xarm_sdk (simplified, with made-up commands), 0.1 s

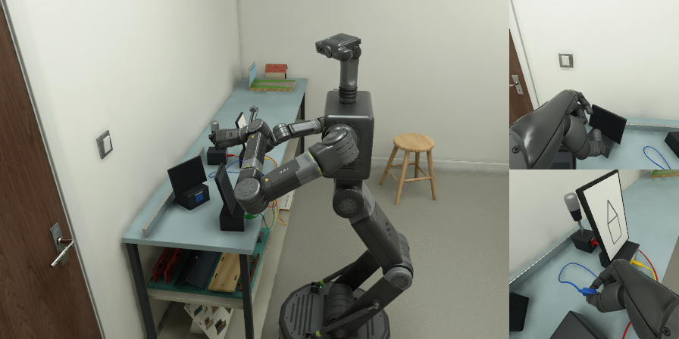R 436 -304 118, 58 40 -70, 38 -90 -21, 0, tips 15 37 125, 16 57 126, 6 45 63, -10 43 56, -22 42 51. L 488 -38 325, 43 -57 -70, -90 -34 -28, 18, tips 17 -23 106, 17 -70 107, 6 -43 74, -10 -40 66, -21 -39 60. Base. Camera 17 1538 1078, 18 -86 -47, -98 -18 -5
right.set_servo_cartesian([435.8, -303.6, 117.7, -163.8, -42.8, 11.5])
right.set_gripper_position(0)
right.move_thumb(14.6, 37.3, 125.1)
right.move_index(16.0, 56.5, 126.3)
right.move_middle(6.3, 44.9, 62.7)
right.move_ring(-10.0, 43.0, 55.8)
right.move_little(-21.8, 41.7, 50.5)
left.set_servo_cartesian([487.6, -38.0, 325.3, -158.6, -41.1, -83.7])
left.set_gripper_position(162)
left.move_thumb(16.7, -23.4, 106.3)
left.move_index(16.9, -70.3, 107.2)
left.move_middle(6.4, -43.2, 74.2)
left.move_ring(-9.7, -39.8, 66.3)
left.move_little(-21.4, -38.7, 59.6)
base.move(0.0, 0.0, 0.0)

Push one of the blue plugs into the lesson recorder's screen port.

right.set_servo_cartesian([446.3, -294.7, 134.0, -159.3, -43.8, 13.5])
right.set_gripper_position(5)
right.move_thumb(19.3, 71.0, 109.4)
right.move_index(22.7, 22.7, 108.4)
right.move_middle(6.3, 45.0, 63.2)
right.move_ring(-10.1, 43.3, 55.6)
right.move_little(-21.5, 41.7, 50.5)
left.set_servo_cartesian([484.1, -66.0, 317.0, -148.6, -38.6, -95.5])
left.set_gripper_position(163)
left.move_thumb(16.6, -22.7, 106.4)
left.move_index(16.2, -70.3, 107.2)
left.move_middle(6.4, -43.3, 73.8)
left.move_ring(-9.8, -39.7, 66.2)
left.move_little(-21.2, -38.6, 59.7)
base.move(-0.1, 0.0, 0.0)
